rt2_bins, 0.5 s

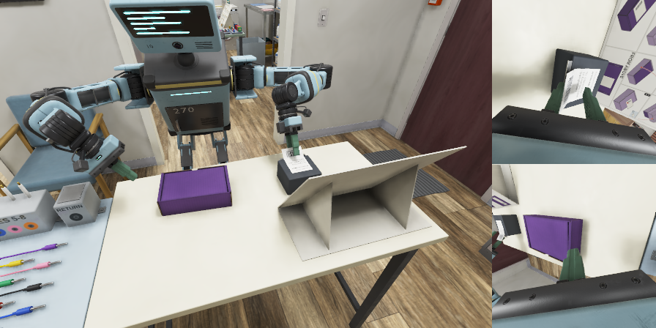R 606 -178 144, 0 54 -84, 28 -81 -52, 0. L 522 354 98, 57 6 -82, 82 7 57, 36. Base. Camera 1200 84 618, -77 11 -62, 16 99 -2

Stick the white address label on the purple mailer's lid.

0 128 128 128 128 128 128 255 126 128 128 125 152 128 254 128 128 128
